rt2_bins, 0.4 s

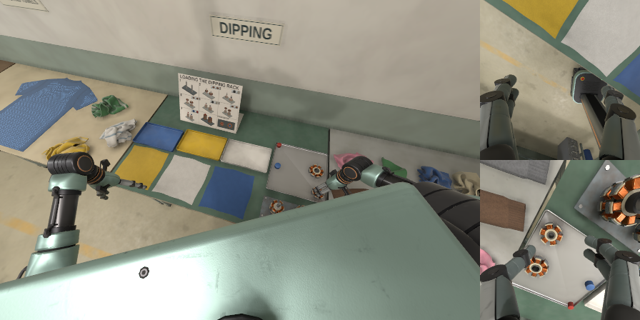R 258 -471 135, 0 0 -100, -11 99 0, 75, tips 0 -47 145, 12 46 147, -12 45 147. L 428 401 234, 0 0 -100, 0 -100 0, 126, tips 0 75 145, 12 -74 147, -12 -74 147. Base. Camera 114 -16 874, 47 -11 -88, -23 -97 0

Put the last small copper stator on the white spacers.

0 139 112 79 128 128 146 95 128 128 128 128 128 128 128 129 128 129 128 128 128 128 128 0 128 128 128 128 128 128 128 128 128 128 128 128
